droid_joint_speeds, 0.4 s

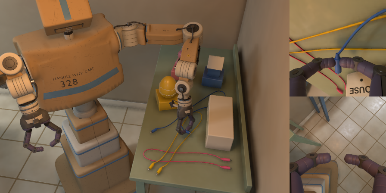R joints 137 39 -98 126 -84 14 -92, 402 -246 262, 44 1 -90, -2 -100 -2, 22, tips 0 -19 130, 0 19 130. L joints 103 53 -112 107 -60 -8 68, 451 324 39, 31 -10 -95, -24 95 -18, 4, tips 0 11 128, 0 -10 129. Torso joints 438. Base. Camera 1087 -243 1056, -64 36 -68, 51 86 -2

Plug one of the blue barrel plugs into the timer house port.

[-0.01, 0.00, 0.00, 0.01, 0.00, -0.01, 0.00, 0.83, 0.000, 0.000, 0.000, 0.000, 0.000, 0.000, -0.20, 0.10, 0.16, -0.56, 0.10, 0.47, 0.59, 1.00, 0.000, 0.000, 0.000, 0.000, 0.000, 0.000, 0.004, 0.000, 0.000, 0.000]
